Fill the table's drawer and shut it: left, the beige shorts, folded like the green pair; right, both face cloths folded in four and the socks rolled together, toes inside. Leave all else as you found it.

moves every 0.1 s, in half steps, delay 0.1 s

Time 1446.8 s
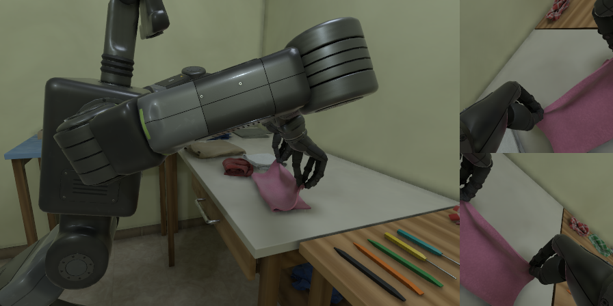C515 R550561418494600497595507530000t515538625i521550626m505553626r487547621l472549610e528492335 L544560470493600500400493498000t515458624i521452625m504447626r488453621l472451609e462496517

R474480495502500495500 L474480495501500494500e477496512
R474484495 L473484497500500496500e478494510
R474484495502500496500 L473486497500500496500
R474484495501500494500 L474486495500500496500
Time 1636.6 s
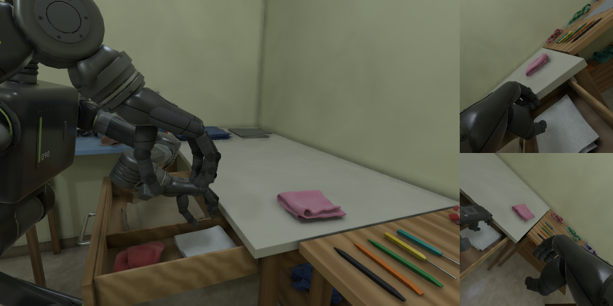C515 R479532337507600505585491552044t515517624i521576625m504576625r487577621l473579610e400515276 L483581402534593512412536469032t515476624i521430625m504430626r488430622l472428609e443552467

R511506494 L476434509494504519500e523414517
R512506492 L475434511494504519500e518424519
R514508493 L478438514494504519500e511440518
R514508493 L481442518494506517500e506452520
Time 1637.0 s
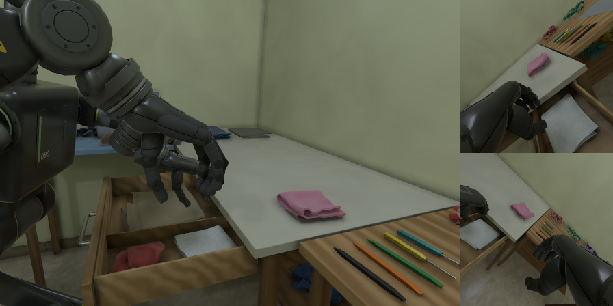C515 R482534336507600505585491552044t515517624i521576625m504576625r487577621l473579610e401515276 L477568403521597507407522470032t515476624i521430625m504430626r488430622l472428609e448536471

R515510491498500499500 L481446522496506514500e503456528
R515510491 L479452532498508510500e500454535
R518510490 L475452546499508508500e496442553
R520512489500502500500 L472454557499508508500e489430568
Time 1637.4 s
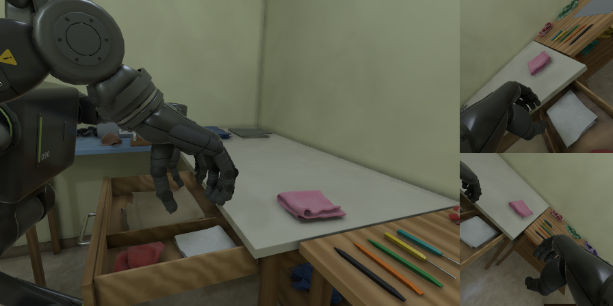C515 R486536334507600504585492552044t515517624i521576625m504576625r487577621l473579610e401515277 L473557407512599503404512474032t515476624i521430625m504430626r488430622l472428609e448526477

R523514488499502502500 L471454568499508508500e479420580
R524516487 L469456578499508508500e465410587
R524514487 L469460583499506508500e452408592
R524514487498502499500 L468462584499506508500e441420596
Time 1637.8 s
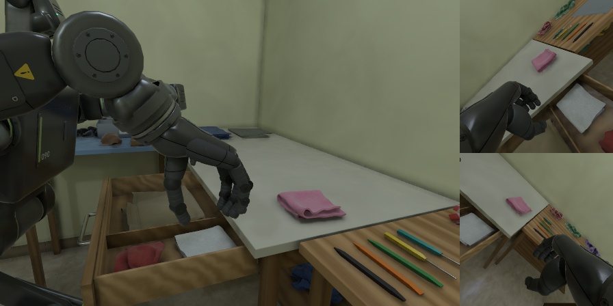C515 R491540331506600504585493551044t515517624i521576625m504576625r487577621l473579610e404514277 L467548420507600501402507480032t515476624i521430625m504430626r488430622l472428609e444510493

R522514486 L469464583499508508500e441454587
R521514488 L472468582499508508500e443486582
R521514488 L473472578499508506500e443498577
R520512489500502500500 L474474576
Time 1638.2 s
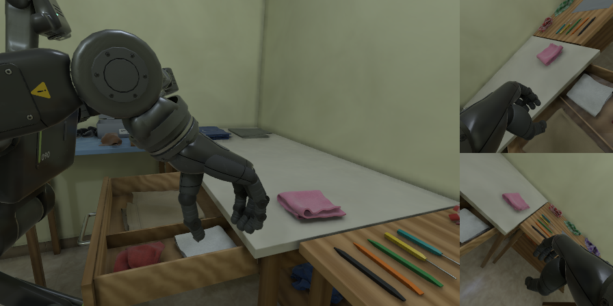C515 R496543328506600503586493551044t515517624i521576625m504576625r487577621l473579610e406514278 L461541437501600500401501485032t515476624i521430625m504430626r488430622l472428609e431499513

R518512490 L475476574502506501500
R518510489 L474476576500506500500
R518510490499500502500 L474478576500506500500
R518512490 L474480581500504500500
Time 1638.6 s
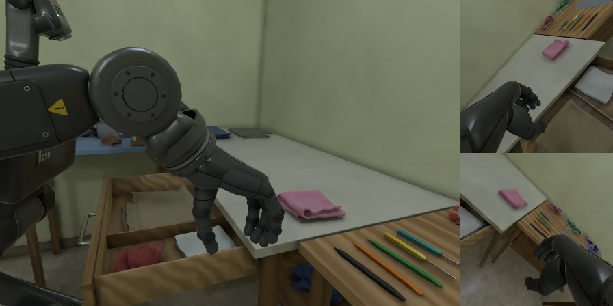C515 R500546325506600503586493550044t515517624i521576625m504576625r487577621l473579610e408513279 L456536452500600500401500489032t515476624i521430625m504430626r488430622l472428609e418501527

R518510490 L474480581500504500500
R517510488 L474484581500506500500
R516510490 L474484581502506501500
R518512490 L474486582502504501500
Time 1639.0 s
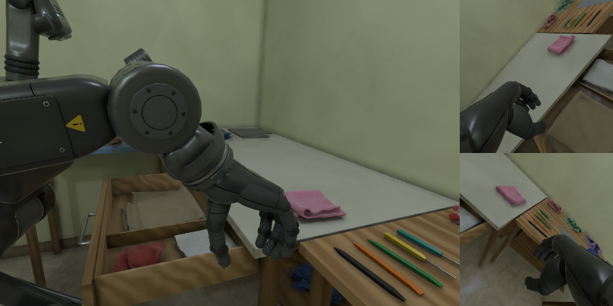C515 R504549323505600503586494550044t515517624i521576625m504576625r487577621l473579610e411513280 L450533469500600500400500493032t515476624i521430625m504430626r488430622l472428609e401506540

R518510490498502499500 L474488582500504500500
R515508491 L476492577500506500500
R507504494 L483494552
R503500499500500500500
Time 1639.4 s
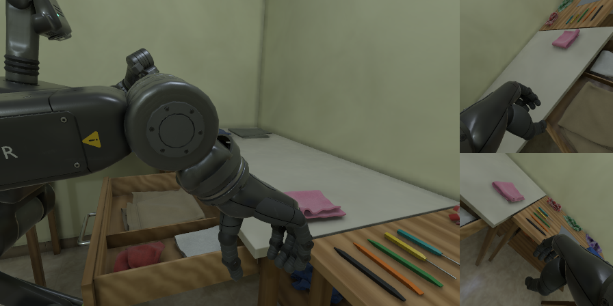C515 R508552321505600502587495549044t515517624i521576625m504576625r487577621l473579610e413513281 L445531485500600500400500497032t515476624i521430625m504430626r488430622l472428609e381512547

R500498500
hold
hold
hold
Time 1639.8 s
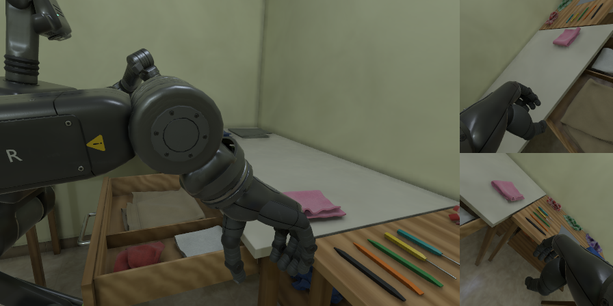C515 R509552320505600502587495549044t515517624i521576625m504576625r487577621l473579610e414513281 L445530488500600500400500497032t515476624i521430625m504430626r488430622l472428609e379513547

R497496503
hold
hold
hold
B500500503
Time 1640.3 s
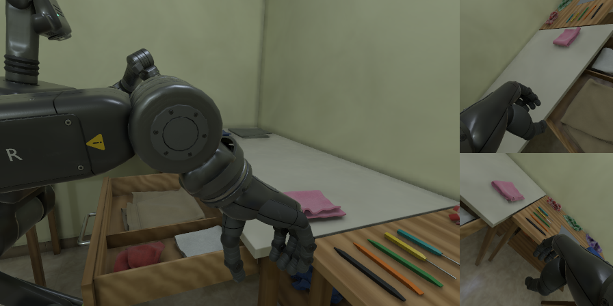C515 R509552321505600502587495549044t515517624i521576625m504576625r487577621l473579610e413513281 L445530488500600500400500497032t515476624i521430625m504430626r488430622l472428609e379513547

B500498513
B500496528
B500494543
B500493555
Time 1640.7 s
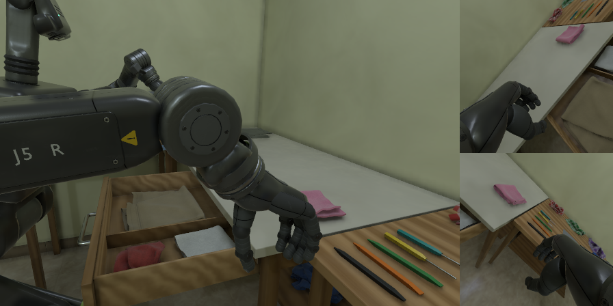C515 R513552328505600503584495554044t515517624i521576625m504576625r487577621l473579610e418513282 L440530491500600500400500492032t515476624i521430625m504430626r488430622l472428609e374513547

B500492564
B500491572
B500490576
B500490577
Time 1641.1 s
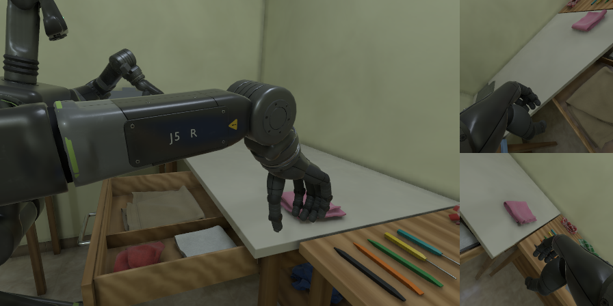C515 R526552355504600504572495569044t515517624i521576625m504576625r487577621l473579610e440513292 L424530502500600500404500473032t515476624i521430625m504430626r488430622l472428609e350513544

B500491574
B500491569
B500492561
B500494550
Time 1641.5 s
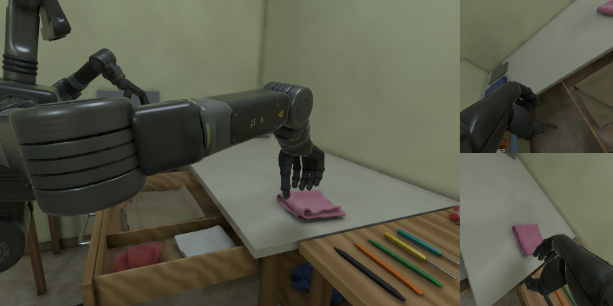C515 R535552388503600504556495583044t515517624i521576625m504576625r487577621l473579610e464513308 L404530509500600500411500453032t515476624i521430625m504430626r488430622l472428609e321513535

B500496537
B500497522
hold
hold
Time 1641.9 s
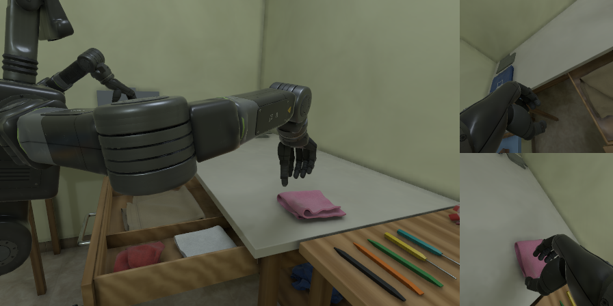C515 R536552403503600504548495588044t515517624i521576625m504576625r487577621l473579610e476513319 L394530512500600500416500445032t515476624i521430625m504430626r488430622l472428609e307513528

hold
hold
R520510518
R541524536497500501500
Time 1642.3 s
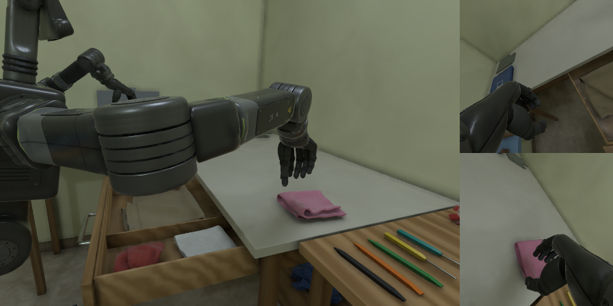C515 R536552403503600505548495587044t515517624i521576625m504576625r487577621l473579610e476513319 L394530511500600500416500445032t515476624i521430625m504430626r488430622l472428609e307513528

R550534545497498501500
R545534540497498501500
R537532534
R531532527
